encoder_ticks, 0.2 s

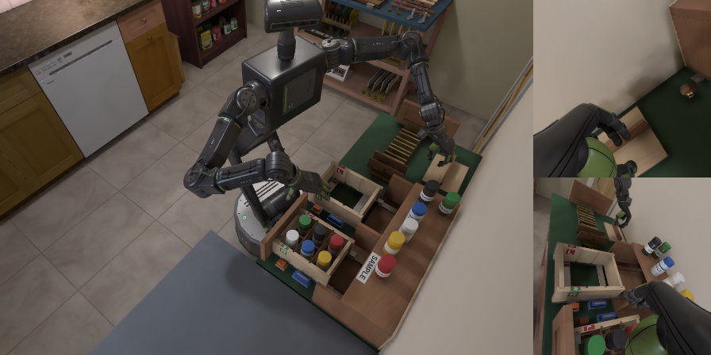R joints 47 63 -23 115 97 -87 -19, 409 -257 264, 0 0 -100, 48 88 0, 96, tips 15 -12 123, 21 106 124, 4 106 125, -13 107 122, -28 104 102. L joints 99 57 -119 93 58 -48 66, 569 342 111, -2 0 -100, -98 -21 2, 27, tips 15 -26 124, 24 -68 126, 6 -68 125, -10 -40 66, -21 -39 60. Torso joints 457. Base. Camera 823 -783 1213, -46 40 -79, 66 75 -1
2587,2764,1789,3353,3153,1055,1834,96,15,-12,123,21,106,124,4,106,125,-13,107,122,-28,104,102,3174,2692,696,3110,2713,1504,2801,27,15,-26,124,24,-68,126,6,-68,125,-10,-40,66,-21,-39,60,457,0,0,2048

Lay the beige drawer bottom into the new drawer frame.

2590,2764,1789,3353,3154,1053,1835,96,15,-12,123,21,106,124,4,106,125,-13,107,122,-28,104,102,3149,2677,697,2984,2782,1565,2696,27,15,-26,124,24,-68,126,6,-68,125,-10,-40,66,-21,-39,60,455,0,0,2048
